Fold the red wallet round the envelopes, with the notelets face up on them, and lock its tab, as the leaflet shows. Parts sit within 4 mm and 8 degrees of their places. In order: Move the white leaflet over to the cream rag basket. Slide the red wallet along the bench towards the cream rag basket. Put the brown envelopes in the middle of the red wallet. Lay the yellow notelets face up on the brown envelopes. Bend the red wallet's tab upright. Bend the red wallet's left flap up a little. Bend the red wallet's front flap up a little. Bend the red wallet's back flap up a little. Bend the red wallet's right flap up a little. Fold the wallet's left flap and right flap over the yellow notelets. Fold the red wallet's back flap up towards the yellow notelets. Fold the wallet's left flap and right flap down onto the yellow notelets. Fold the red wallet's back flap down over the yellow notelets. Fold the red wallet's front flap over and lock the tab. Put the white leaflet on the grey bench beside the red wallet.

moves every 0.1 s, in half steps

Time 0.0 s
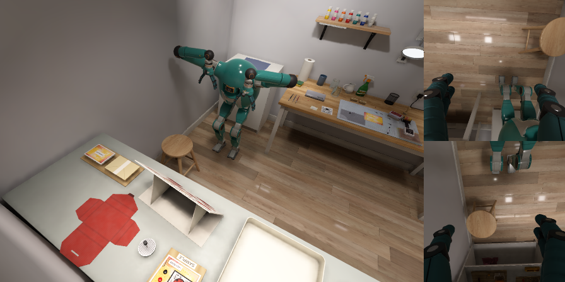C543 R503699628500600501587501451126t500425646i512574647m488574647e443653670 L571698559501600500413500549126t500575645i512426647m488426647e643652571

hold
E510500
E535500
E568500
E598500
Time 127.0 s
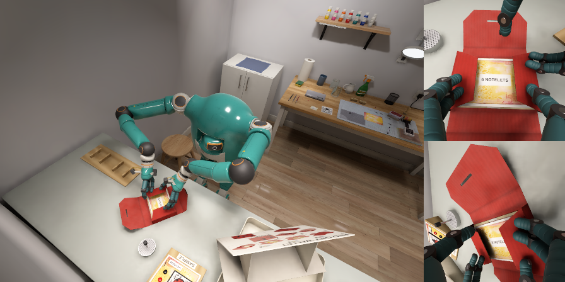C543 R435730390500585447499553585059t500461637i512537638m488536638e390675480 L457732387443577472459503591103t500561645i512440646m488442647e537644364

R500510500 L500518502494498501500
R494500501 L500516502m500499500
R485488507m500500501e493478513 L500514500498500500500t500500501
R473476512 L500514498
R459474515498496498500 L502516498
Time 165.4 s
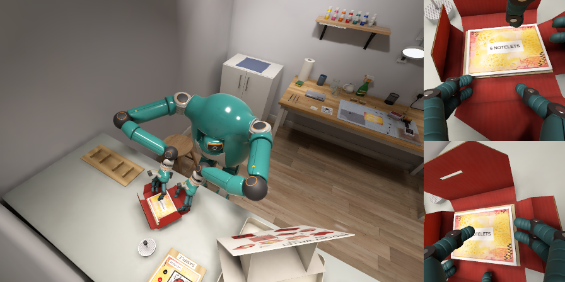C543 R447733393472582450449532580060t500461637i512537638m488538638e398665453 L475740386449581470458508590069t500543644i512457645m488457645e552660358

R524518520
R508516503
R501514492 Lt500507501
R501506490
R501502490
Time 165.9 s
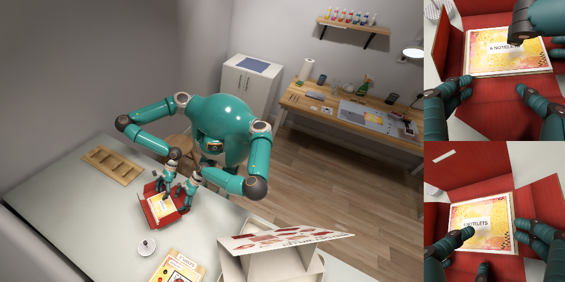C543 R450736395472582450449531580060t500461637i512537638m488538638e400668451 L475740386450581470458508590069t500543644i512457645m488457645e552659358

R499502490
R499502490
R499500492m500499500
R496498496
R496496500
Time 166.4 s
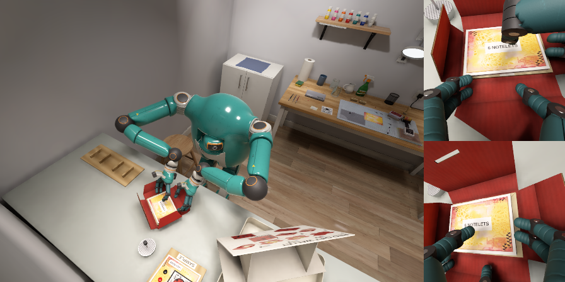C543 R450736393472582450449531580060t500461638i512537638m488538638e401667450 L475740386449581470458508590069t500543644i512457645m488457645e552659358

R496490502
R498486502
R500486500 Lm500495501
R500488496
hold
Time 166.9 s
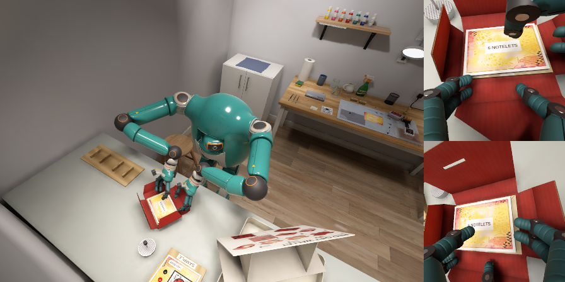C543 R450733393472582450449531580060t500461638i512537638m488538638e400665451 L475740386449581470458508590069t500543644i512457645m488457645e552659358

R498498498
hold
hold
R499496490
R499490482
R500482476
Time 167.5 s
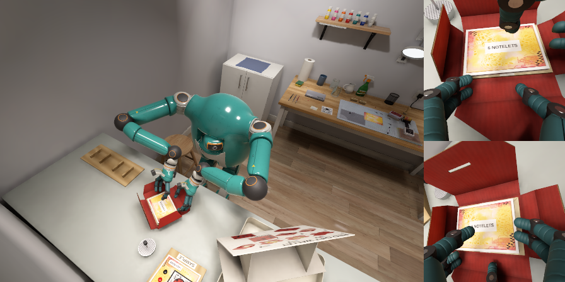C543 R450731392472582450449531580060t500461638i512537638m488538638e401664450 L475740386450581470458508590069t500543644i512457645m488457645e552659358

R498476474
R496464482
R491454493e493462507
R484452505498500496500
R477458514495498488500
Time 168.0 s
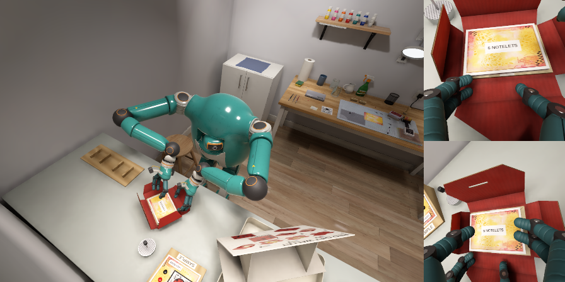C543 R449721388473582450450532580060t500461638i512537638m488538638e400657451 L475740386449581470458508590069t500543644i512457645m488457645e552659358

R463474535490494475500
R451490554487492465500
R449498564483492458500 L502516498
R453502562484492456500 L504508498t500512501i500495501m500490502
R460516547483490458500 L506496499502500496500t500521501i500487501m500480501
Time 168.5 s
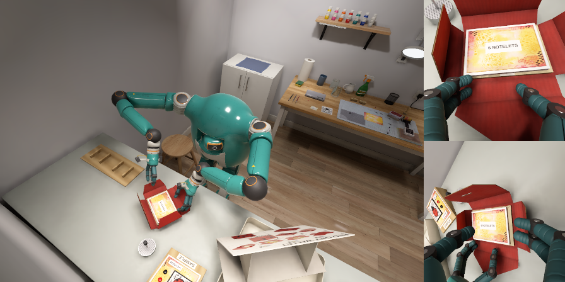C543 R439718402502580439460556572060t500461638i512537638m488538638e387653490 L475740386450581470457508590072t500544645i512457645m488454646e552659358

R469530530483490462500 L510482501506500499500t500527500i500484502m500478500
R478538518485492465500 L522466498516500499500i500487501m500490500
R485542511487494469500 L534458497528500500500t500503500m500500499
R496538498492496481500e500514502 L541458487536500501500t500494501e589444497
R507532487497498492500 L540464477538500499500t500492501m500503500
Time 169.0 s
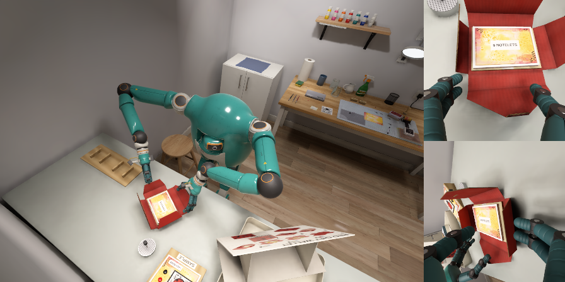C543 R434727406527567431474574562060t500461638i512537638m488538638e388653506 L482732385451586485457491590108t500566645i512441647m488440647e566650356

R509522485 L535472465538500499500t500495500
R507516491 L528480456538500501500
R504510494 L522482454536498503500
L514484451534498501500e552510504
L508488449534500501500e544542500
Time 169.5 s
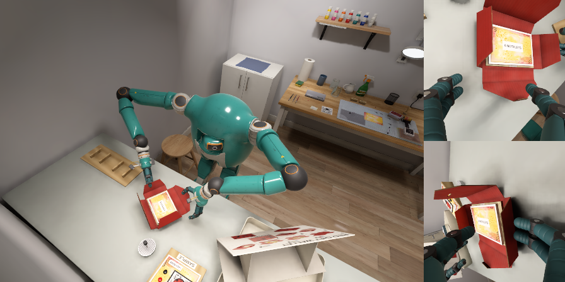C543 R436730404528567431475575562060t500461638i512537638m488538638e387657503 L489726375450585513456462581103t500561646i512440647m488440647e584643358

L494492449534500501500e518552496
L464494451526500502500
L439504459518502501500
L431506464514502501500
L436506475510500501500
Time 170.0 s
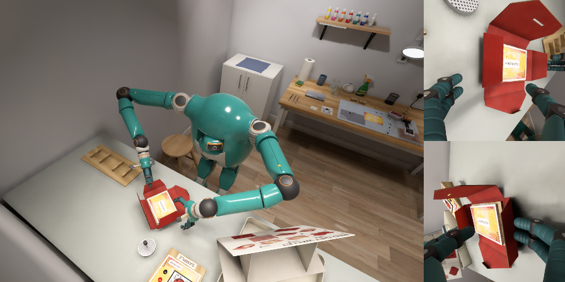C543 R436730404528567431475575562060t500461638i512537638m488538638e387657502 L478725363449580532457444571103t500561646i512440647m488440647e578655356

L443508491
L450508502
L457508507
L471506506
L488504501
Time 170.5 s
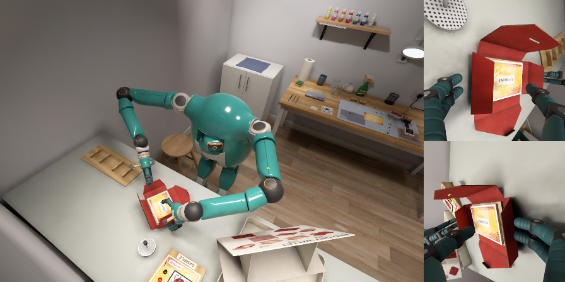C543 R436730404528567431475575562060t500461638i512537638m488538638e387657502 L466727362449579533457443570103t500561646i512440647m488440647e566659356

hold
L500500500
hold
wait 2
R502500500
hold
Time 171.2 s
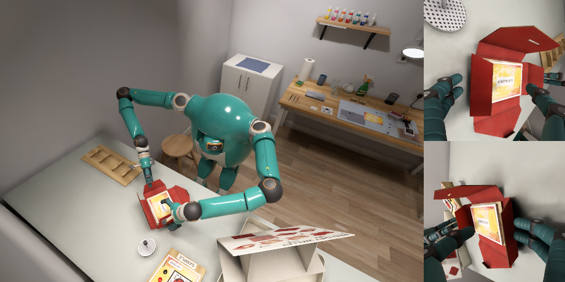C543 R436730404528567431475575562060t500461638i512537638m488538638e387657502 L466727362449579533457443570103t500561646i512440647m488440647e566659356

hold
hold
R500506500 L498502504
R500512498 L495502510
R500518494 L493500513
R503518492500498500500 L491500515
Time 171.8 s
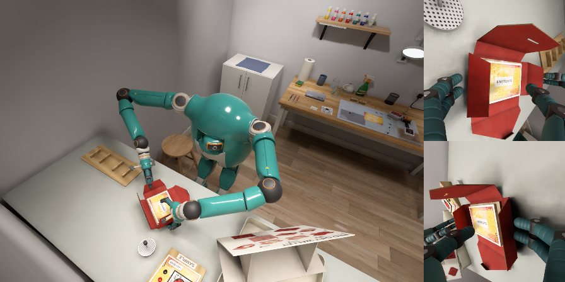C543 R436732403528567431475575562060t500461638i512537638m488538638e387659502 L465727364449579533457443570103t500561646i512440647m488440647e565658356

R507510487 L493500513
R509500485 L495500510
R511492483
R511488483 L500500502
R509486485 L498498502
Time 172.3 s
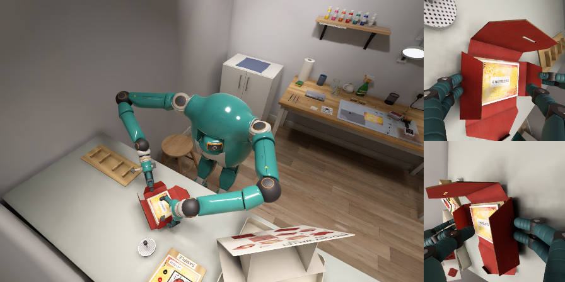C543 R439732399529567431474575562060t500461638i512537638m488538638e387661498 L464727366449579533457443570103t500561646i512440647m488440647e564658356

R509486485502500500500 L498496506
R509486483504500500500 L495494512494500500500
R510488481506500502500 L494494520488498499500
R510492477510500505500 L492496529480496500500e484446505
R510494473514500505500 L491502537472494502500e473428510
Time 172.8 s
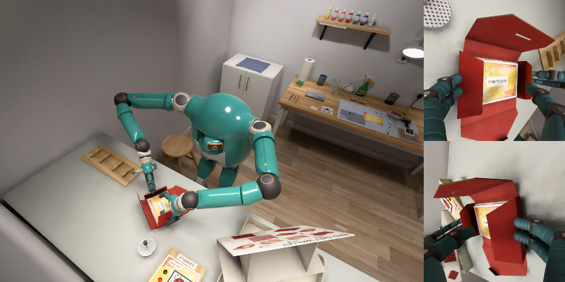C543 R441729395527570435473571565060t500461638i512537638m488538638e387660491 L462725370448582525456449574103t500561646i512440647m488440647e562652356

R510494473514500505500 L493504538466494501500m500501500e462420517
R508496475514500505500 L497504536466496499500
R508498477514502505500 L499506534466494499500
R506496476514502505500e508486454 L499510534462494501500e463492511
R506496478514500505500 L497510532458492503500e466530501
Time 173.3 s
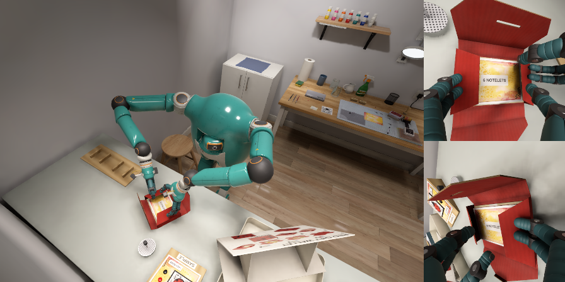C543 R443728388523580444470561574059t500461638i512537638m488538638e389657479 L462727379448585495453476585103t500561646i512440647m488440647e551637361

R506498478512500505500 L496512526460492503500m500502500
R503504482510500505500 L496514522464492503500
R501510488508500503500 L499520518472494502500
R499514492504500502500 L499522512478496502500
R500514494 L500522506484498501500
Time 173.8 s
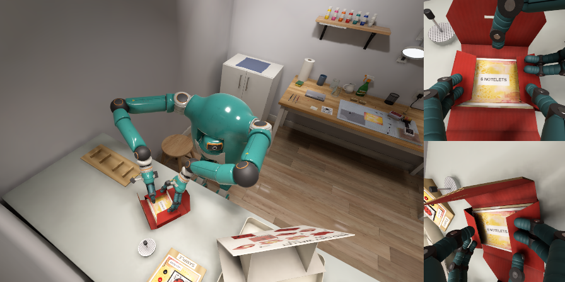C543 R443730384521585451468553578059t500461638i512537638m488537638e391657471 L461731384447578467448501586103t500561646i512440647m488441647e541646362

R500514496m500501500 L500522504490498499500
R498506500 L500518502494498500500
R496498506498500500500 L500516502m500499500
R488484519496500500500 L500512500
R477474532494500498500 L500512500
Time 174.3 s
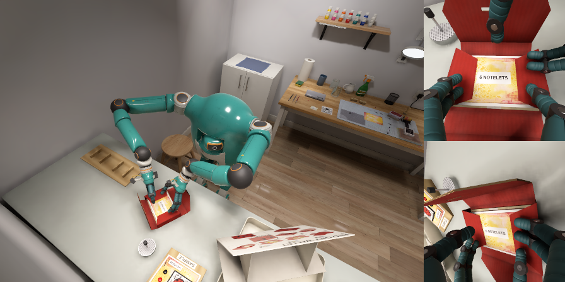C543 R442730386520584450468554578060t500461638i512537638m488538638e390657473 L461735384447576462447506585103t500561645i512440647m488441646e537649363

R456478549492500497500 L502514498
R437490561492500497500
R422498568492500495500e493470604
R417502563490500495500e502468596 Lt500499500
R411508531488504495500
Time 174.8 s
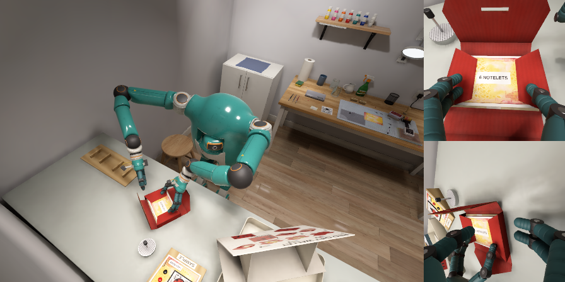C543 R426727401523579443470561573060t500461638i512537638m488538638e388650497 L461735384447576462447506585103t500561645i512440647m488440646e537650363

R406514490488510495500
R421518455488512497500
R447516435490510497500 Lm500501501
R488516421494506498500 Lt500499501
R523514412
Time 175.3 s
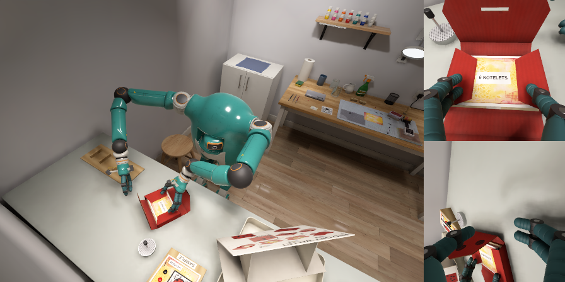C543 R410731390521573435478569569060t500461638i512537638m488538638e387655494 L461735384447576462447506585103t500561645i512440647m488440646e537650364

R539512419e505522420
R536510433e508516430 L502514498
R521506460
hold
R498500498
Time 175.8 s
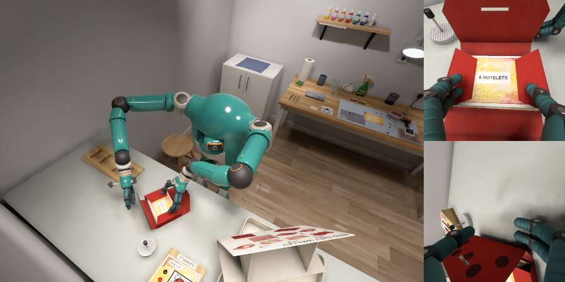C543 R417733376521573435478569569060t500461638i512537638m488538638e389659479 L461735384447576462447506585103t500561646i512440647m488440646e537650363

Lm500502501
hold
hold
R498500498
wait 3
R486498521
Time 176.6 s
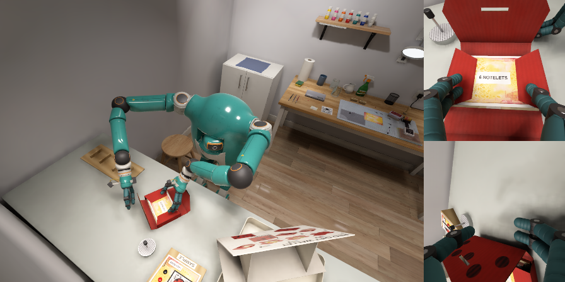C543 R417733376521573434478569569060t500461638i512537638m488538638e389659479 L461735384447576462447506585103t500561646i512440647m488440647e537650363

R472496546
R460496569 Lt500498500m500502501
R459494579
R483496581498496500500
R518500574496492500500 Lm500503501
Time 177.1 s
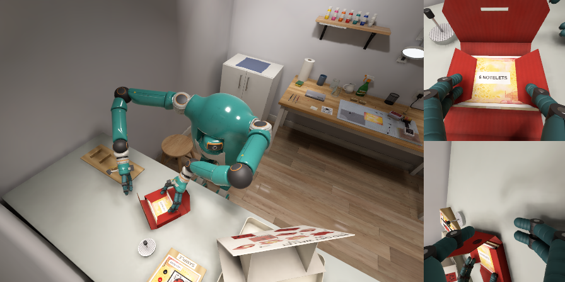C543 R410732396522572434477570568060t500461638i512537638m488538638e387654497 L461735384447576462447506585103t500560645i512440647m488440647e537650363

R555504561494488498500
R579506543494488498500
R582508509498492498500 L502510498
R574510476500496498500 L502508498
R564510459e496542450 L502502498m500503501
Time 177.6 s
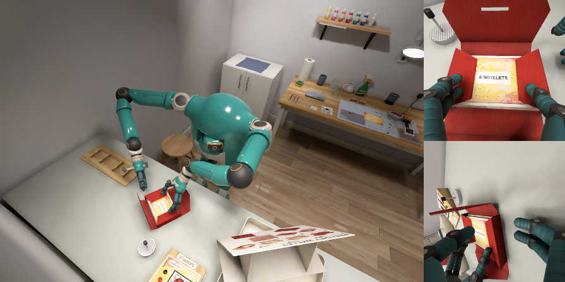C543 R429733400528569434474572564060t500461638i512537638m488538638e387657500 L461735384448576462447506585102t500560645i512440647m488441647e537650363

R554506456 L502498498m500503501
R539502465 L500496500
R522502478 L498496502
R509502487 Lt500500499
R505500488 L498500502t500501500
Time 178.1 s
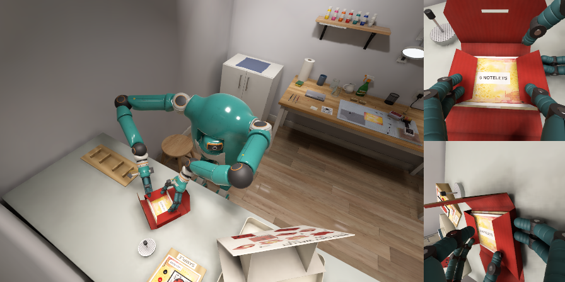C543 R437734393527570434474572564060t500461638i512537638m488538638e387664491 L461734384448576462447506585100t500559645i512440647m488443648e537649363

R505500490 Lt500501500m500500499
R505500492m500499500 L500502502m500499499
L500502502
Lt500501500
Rm500498500 Lm500499500
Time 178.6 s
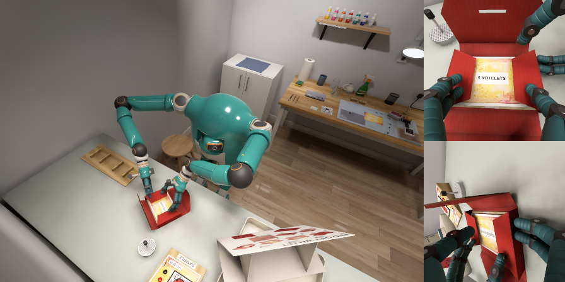C543 R437734391527570434473572564060t500461638i512537638m488539638e387664490 L461734385448576462447505585102t500560646i512440647m488441647e537649363

R500502500
Rm500497500 Lt500501500m500499500
hold
hold
Lt500501500
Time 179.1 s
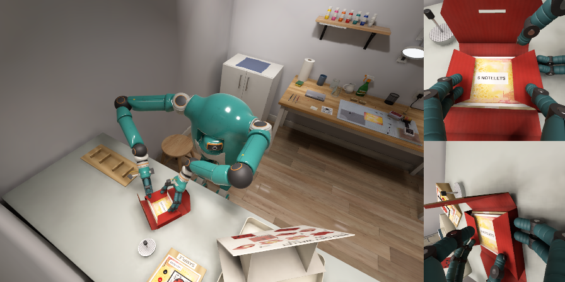C543 R437734391527570434473572564060t500461638i512537638m488538638e387664490 L461734385448576463447505585103t500560646i512440647m488441647e537649363

hold
R500500500m500497501 L500504500
R500498500 L500506500
R500494500 L500508500
R500492500 L500510500e496502502
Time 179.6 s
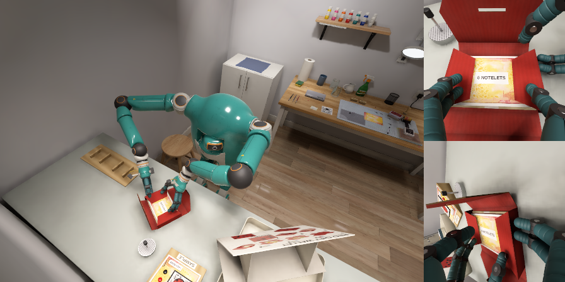C543 R437733392527570434473572564060t500461638i512537638m488538639e387664490 L461734385447576463447505585103t500561646i512440647m488440647e537649363

R500494498m500497499 L500510500
R500498496
R502498494
R505498492m500496499
R505498490
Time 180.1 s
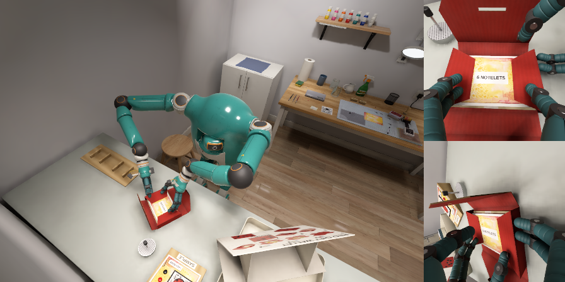C543 R438732391527570434473571565061t500461638i512537638m488540638e387664490 L461734385447576463447504585103t500560646i512440647m488440647e537649363

R505500490m500494499
R505500490
Rm500493499
Rm500492499 Lt500503500
hold
Rm500491500
R502498496 L500510500
R502498498m500490500 Lt500504499
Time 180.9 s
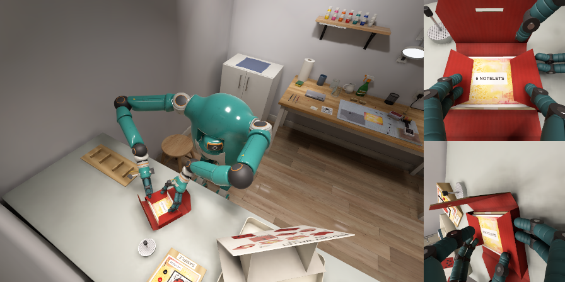C543 R438732391527570434473571565060t500461638i512537638m488540638e387664489 L461734385446576463447504585102t500559646i512440647m488440647e537649363

R500498500 L500510498498500498500
R500498502m500490499 L500508498504500502500t500504499
L500504498508500505500
R500500500 L502500496513500507500t500503500
R500502498m500497499 L502500496513500507500m500502501
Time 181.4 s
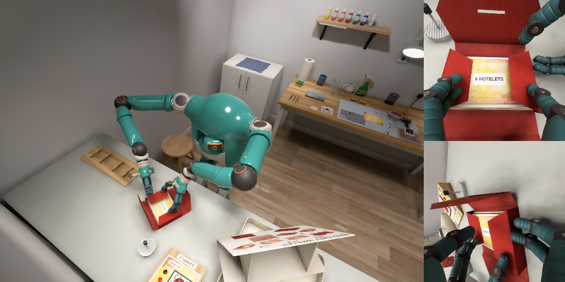C543 R438732391527570434473572564056t500461638i512537638m488532638e387664490 L461734385444576468447497585106t500563645i512440647m488439646e541650362

R500502496m500499500 L502504496509500507500t500499501
R502500494m500501500 Lt500497501
R503500492m500502500 Lt500497500m500502501
R503502492m500503500 L500508498502500500500t500498500
Rm500503500 L500510500500500498500
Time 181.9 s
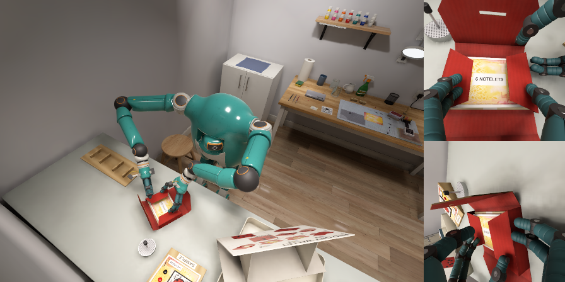C543 R438732390527569434473572564058t500461637i512537638m488534638e387664489 L461733384443576468447496585103t500561646i512440647m488440646e543650361

Rm500504500 L498514500496500496500m500502501
R500500500 L498516502493500493500m500503501
Rm500503501 L498516502491500493500
L500516500493500493500
L500518498495500494500
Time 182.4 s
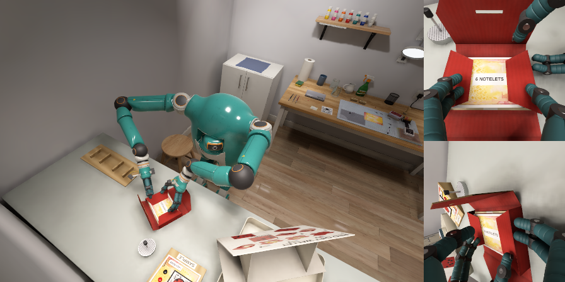C543 R439732390527569434473572564059t500461638i512537638m488538638e387664489 L460734385446576463447503585102t500560645i512440647m488442647e538650363

L500518498495500494500
R498502498
Lm500500501
Lm500499500
Lt500501501
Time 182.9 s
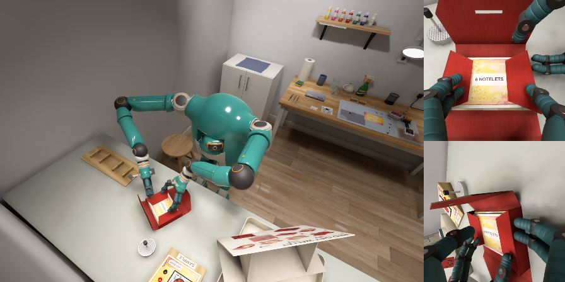C543 R439732390527570434473572564060t500461638i512537638m488538638e387665489 L460734385445576464448503585101t500560645i512440647m488442647e538650363

hold
R494500505500498500500 Lt500502501
R485498517500496500500m500499500 Lm500499500
R469498530498494500500 Lm500499499
R452498542500494500500e498450544
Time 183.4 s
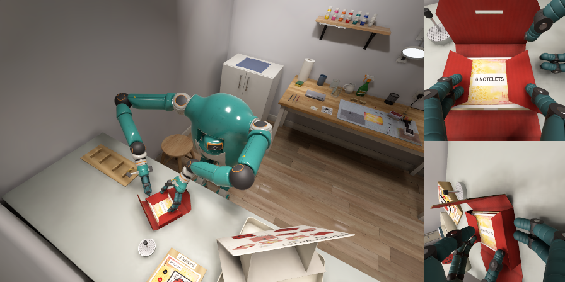C543 R434732395530569434471572563059t500461638i512537638m488538638e387661492 L460734385445575464448503585102t500560646i512440647m488441647e538650363

R438498543e502444544 Lm500499499e479500508
R427496536500500500500 Lm500499500
R418496517500504500500
R413500483504510502500 Lm500499500
R424502452506512502500 Lt500502500m500499500
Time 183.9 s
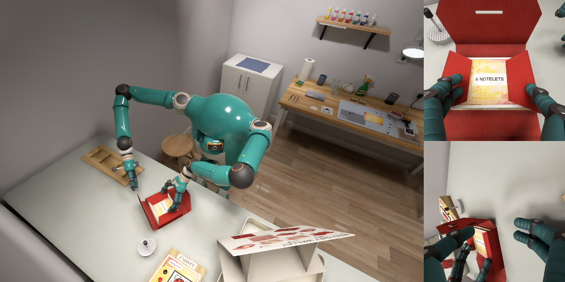C543 R414731398526571434473571566059t500461638i512537638m488537638e388652500 L460734385445575464448503585103t500560646i512440647m488440647e538649363

R458506430506510500500
R492510421504506500500
R525512414
R543514421
R547514442
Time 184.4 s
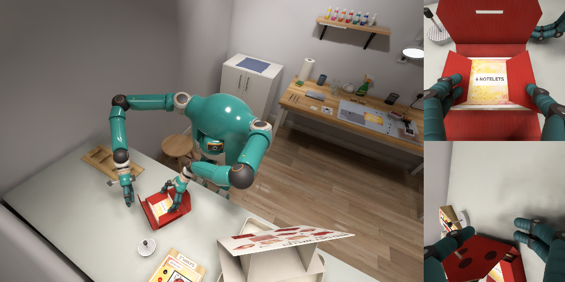C543 R417734378524572435475569568059t500461638i512537638m488537638e388658482 L460734385445576464448503585104t500561646i512440647m488440647e538649363

R539514467 Lt500501500
R531510487
R526506500 Lm500501500
R520500506
R515496507502498500500 Lm500501500
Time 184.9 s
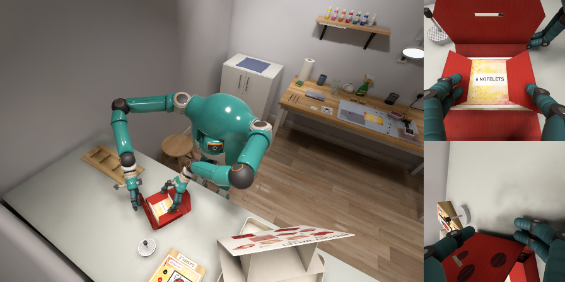C543 R425735376523572435475569568059t500461638i512537638m488537638e389660477 L460734385445576464448503585103t500561645i512440647m488440646e538649363

R514494505508494503500
R516494501514488505500m500501500
R520496498519480508500
R524496498523474510500
R524498498523472512500
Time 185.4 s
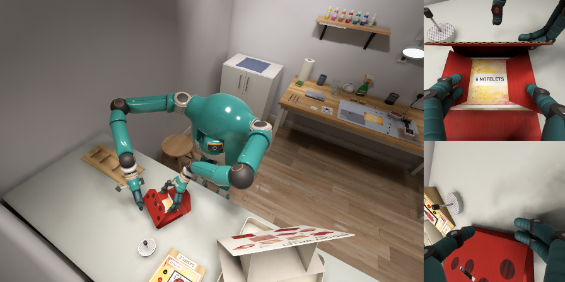C543 R430734377527583451459556572060t500461638i512537638m488539639e391656471 L460734385445576464448503585103t500561645i512440647m488440646e538649363

R522498500519474512500m500499499
R516498499515480509500m500498499
R512496499511486507500 Lt500500501
R510496499511488507500
R510496499513488511500m500498500
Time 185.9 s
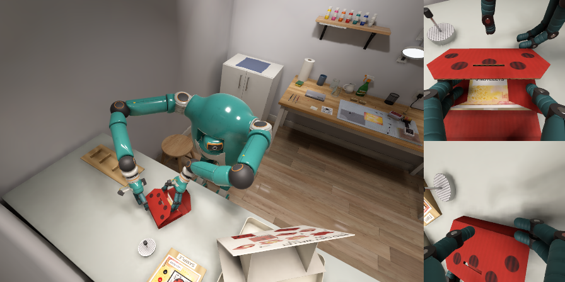C543 R434733377527591467443542570060t500461638i512537638m488538638e394655463 L460734385445576464448503585103t500561646i512440647m488440646e538649363

R512498499519486516500
R514502501522488520500
R516504501524492522500
R518506503526496520500
R520506506524500520500
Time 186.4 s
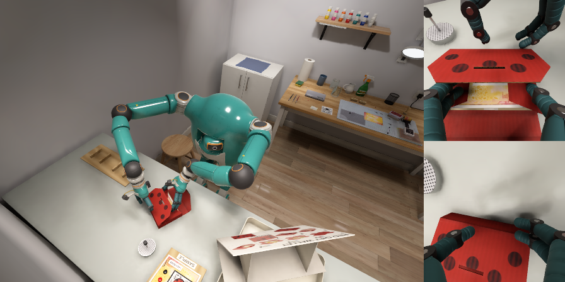C543 R436734377511599488431516570060t500461638i512537638m488540639e401651450 L460734385445576465448503586104t500562645i512440647m488441646e538649363

R519508508521502518500 L500518498
R518508505517504513500m500496499
R512510503513504507500m500494499 Lt500497501
R512510503510504505500
R510510505m500492498 Lm500500501
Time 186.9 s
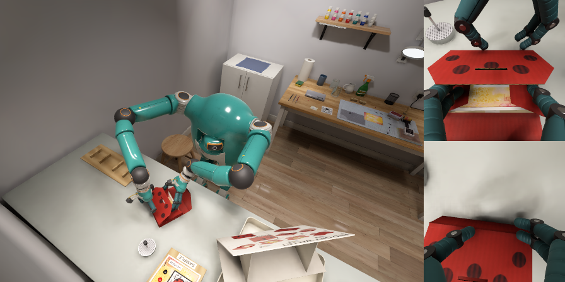C543 R438735378500600498430501571061t500462637i512537638m488542639e407650442 L461734385445576465448503586105t500563645i512440647m488441646e538649363

Rm500491498 Lt500496501
hold
Rm500490497 Lt500495500i500500499
Rm500489497 Li500501500
Rm500488497 Lt500493501i500504500m500503500
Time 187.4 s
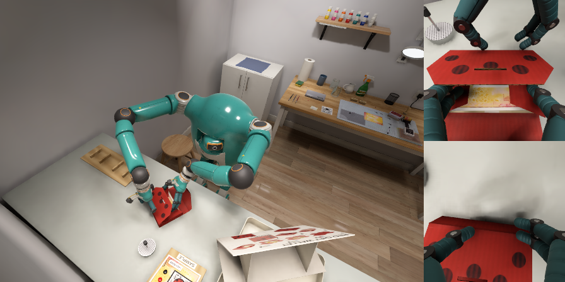C543 R438735378500600498430501572061t500461637i512537638m488541639e408650442 L460734386445576465448503586104t500562645i512440647m488440647e538650363

R508506505502502498500 Lt500492502i500504501m500504500
R504504502500502496500m500487497 Lt500494502i500503501m500503500
R502502500499502494500 Lt500495502i500501500
R500498500m500488497 Lt500496501i500499500
R504496500498502496500 Lt500497501m500499500
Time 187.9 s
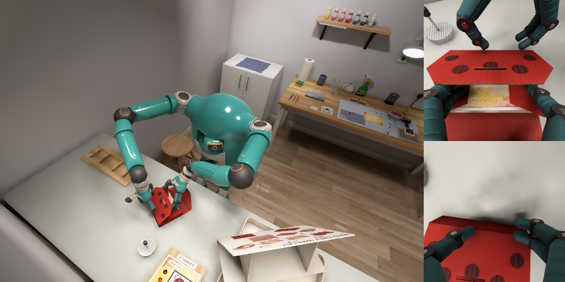C543 R437735378503600497430504571058t500461637i512537638m488535637e406651443 L460734386445576465448503586101t500561645i512443647m488443647e538650363

R508494501m500490498
R506496502m500496500 Lt500498501i500499500
R504498504m500500501
R504500504500502500500m500503501 Li500499500m500498500
R504502502m500505502
